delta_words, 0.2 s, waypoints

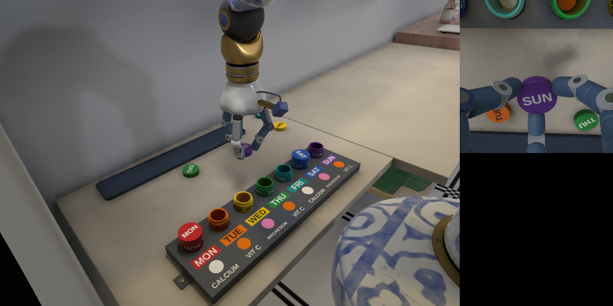R 13 323 505, -1 100 1, -97 -1 -23, 32, tips 0 -24 146, 22 13 146, -20 12 146. Base. Camera 395, -3 56 83, 100 5 0

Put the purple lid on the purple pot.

R right 50 up 8 away 12 tipaway 0 close 15t500512495i485491493m516491492 B500500500
